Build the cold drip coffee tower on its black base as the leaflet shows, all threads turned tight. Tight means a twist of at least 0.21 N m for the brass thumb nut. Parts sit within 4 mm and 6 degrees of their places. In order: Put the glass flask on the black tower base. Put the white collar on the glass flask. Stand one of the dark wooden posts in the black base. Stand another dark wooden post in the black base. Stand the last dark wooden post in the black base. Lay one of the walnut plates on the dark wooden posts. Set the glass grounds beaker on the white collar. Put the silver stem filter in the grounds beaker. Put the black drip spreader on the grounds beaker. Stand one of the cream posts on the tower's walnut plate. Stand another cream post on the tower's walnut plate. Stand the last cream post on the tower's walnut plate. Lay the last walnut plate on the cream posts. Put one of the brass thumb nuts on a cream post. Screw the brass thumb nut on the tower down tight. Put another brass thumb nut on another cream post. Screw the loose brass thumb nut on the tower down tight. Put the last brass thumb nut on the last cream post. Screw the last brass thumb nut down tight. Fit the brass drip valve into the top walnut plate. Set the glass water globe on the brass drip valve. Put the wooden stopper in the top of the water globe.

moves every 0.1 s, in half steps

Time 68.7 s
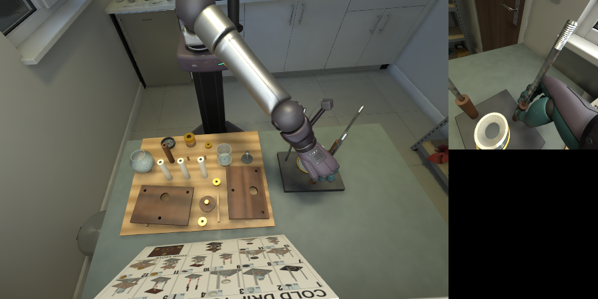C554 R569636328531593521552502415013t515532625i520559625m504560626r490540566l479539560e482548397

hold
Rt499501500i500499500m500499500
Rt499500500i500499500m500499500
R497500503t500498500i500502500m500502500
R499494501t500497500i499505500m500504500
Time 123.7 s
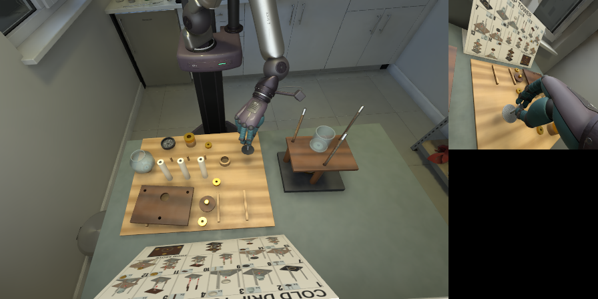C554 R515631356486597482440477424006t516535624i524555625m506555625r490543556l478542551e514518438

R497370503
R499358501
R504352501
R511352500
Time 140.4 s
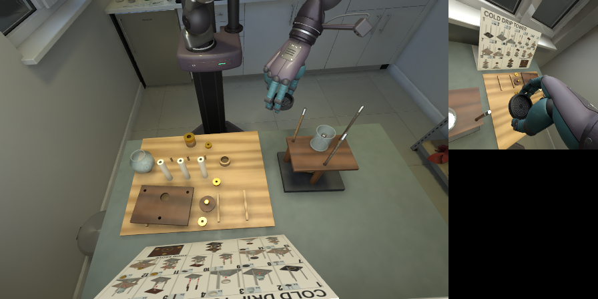C554 R537588353500600500432500427051t515514624i524580625m506580625r490543556l478542551e501510442

R633450472500468497500
R632468471499468499500
R620504474499472499500
R603542476499476499500
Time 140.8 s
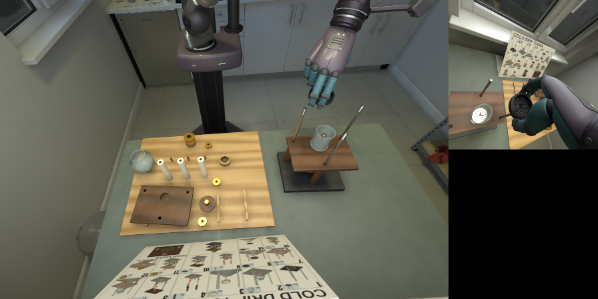C554 R558582348500600501445500416051t515514624i524580625m506580625r490543556l478542551e510517437

R574580483499482499500
R547604490499488499500
R524612496
R508608500
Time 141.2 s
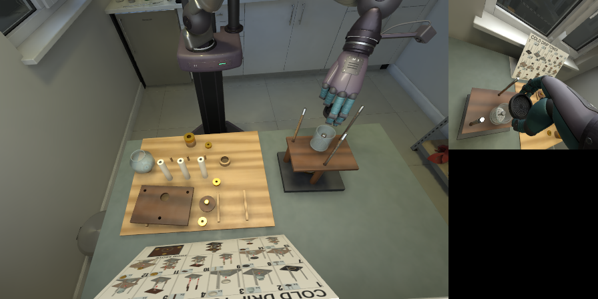C554 R568596346500600500452500412051t515514624i524580625m506580625r490543556l478542551e517524432

R501588501
R497564503
R497536503
hold
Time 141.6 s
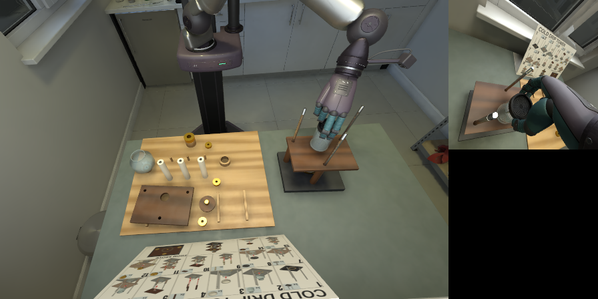C554 R569608346500600500452500412051t515514624i524580625m506580625r490543556l478542551e519527431

hold
hold
hold
R497500503
R497504503
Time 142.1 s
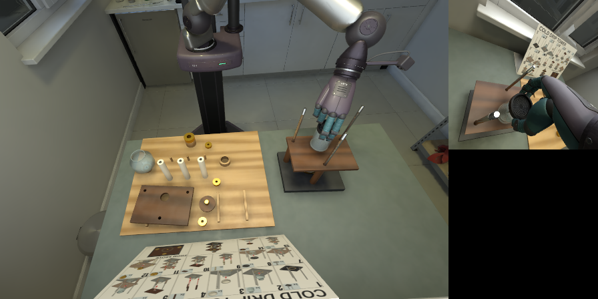C554 R569609346500600500452500412051t515514624i524580625m506580625r490543556l478542551e519527431

R497508503
R499512501
R499512501
R499512501
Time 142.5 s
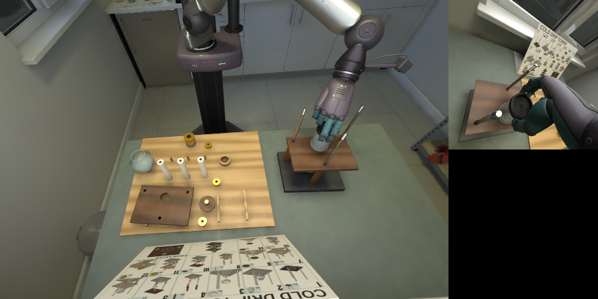C554 R569611346500600500452500412051t515514624i524580625m506580625r490543556l478542551e520528430

hold
hold
hold
R497500503
R497492503
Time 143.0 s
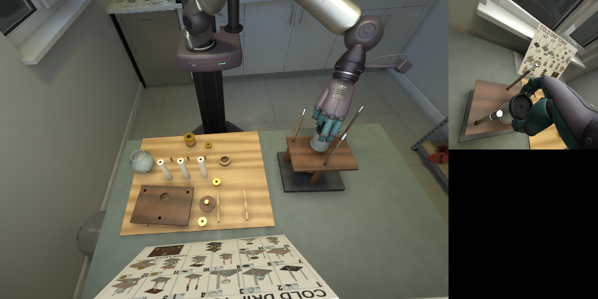C554 R569611346500600499452500412051t515513624i524579625m506579625r490543556l478542551e520528430

R497486503
R497484503
hold
Rt502518498
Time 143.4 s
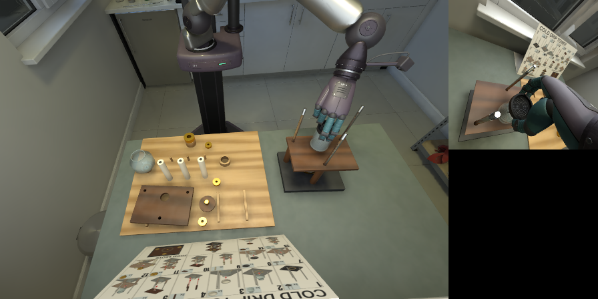C554 R569610346500600500452500412051t515514624i524580625m506579625r490543556l478542551e520527431

hold
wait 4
R497496503
hold
hold
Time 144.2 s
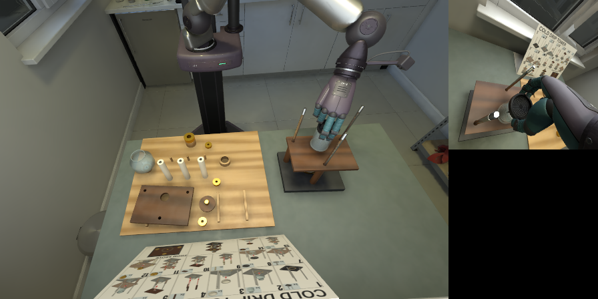C554 R569609346500600500452500412051t515513624i524580625m506579625r490543556l478542551e519527431

R497500503
R496504501503500500500
R496510501
R496512501
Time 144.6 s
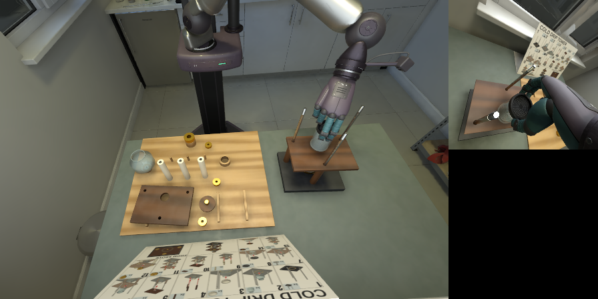C554 R569610346500600501452501412051t515513624i524580625m506579625r490543556l478542551e519527430

R497512503500500500500
R499512504
hold
hold
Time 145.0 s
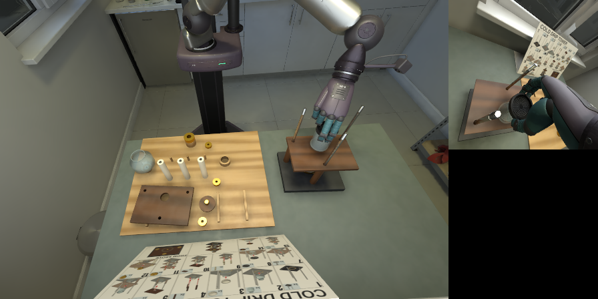C554 R569611346500600501452501412051t515513624i524580625m506579625r490543556l478542551e520528430

hold
R497498503
R497490503t501519497i498491499m501492499
R497486503
R497484503
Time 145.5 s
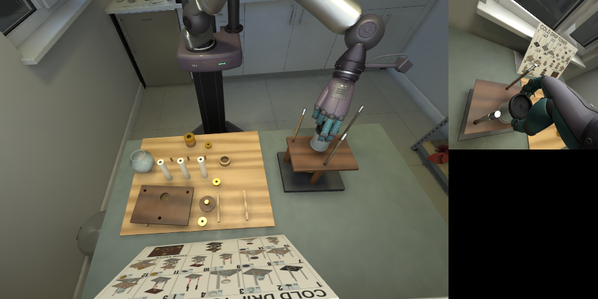C554 R569610346500600501452501412051t515513624i523580625m507579625r490543556l478542551e520528430

hold
hold
hold
hold
R499500501501500501500
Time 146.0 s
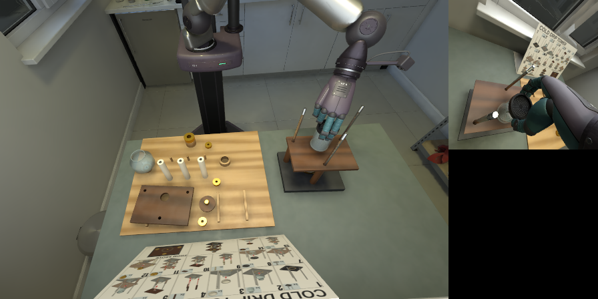C554 R568609346500600501452501412051t515513624i523580625m507579625r490543556l478542551e519527431

R499502501501500504500
R499504501
R500504503
R497506503
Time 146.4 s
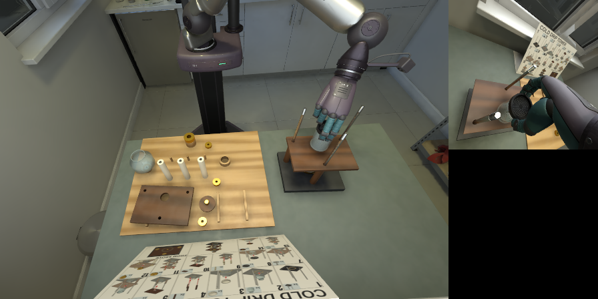C554 R569610346498600502452501412051t515513624i523580625m507579625r490543556l478542551e520528430

R497508503
R497510503
R499510501
R497508503
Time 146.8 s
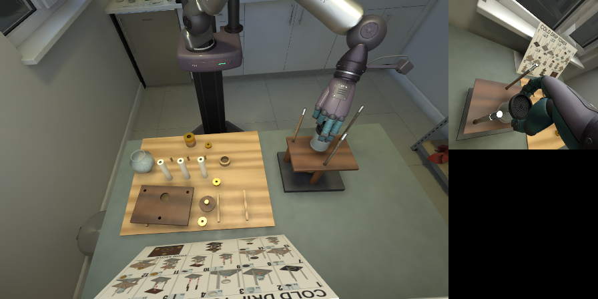C554 R569611346498600502452501412051t515513624i523580625m507579625r490543556l478542551e520529430

hold
hold
hold
R497498503
R497490503
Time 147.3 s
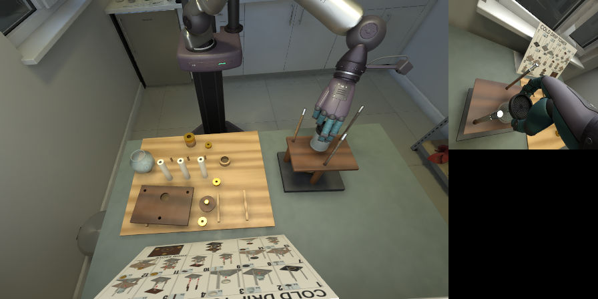C554 R569611346498600501452500412051t515513624i523580625m507579625r490543556l478542551e521529430

R497486503
R499484501
hold
R497490503
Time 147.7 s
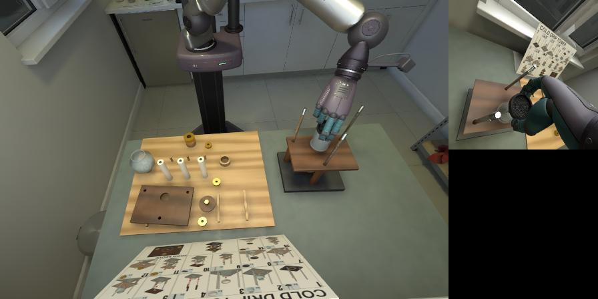C554 R569609346498600502452501412051t515513624i523580625m507579625r490543556l478542551e520528430

Rt500518497i500491499
hold
hold
R499502501
